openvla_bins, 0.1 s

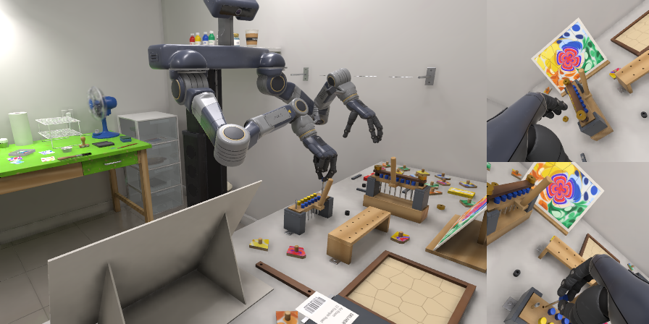R 265 48 1046, 1 96 29, 72 20 -66, 2, tips 14 38 124, 24 54 125, 6 56 125, -10 43 56, -22 41 51. L 433 -92 1170, 0 96 29, -71 -20 67, 96, tips 15 12 123, 21 -106 124, 4 -106 125, -13 -107 122, -28 -104 102. Base. Camera 509, -1 -96 -29

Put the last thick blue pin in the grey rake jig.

128 129 129 128 128 128 0 128 128 128 128 128 128 128 128 128 128 128 128 128 128 128 128 128 128 128 128 128 255 128 128 128 128 128 128 128 128 128 128 128 128 128 128 128 128 128 128
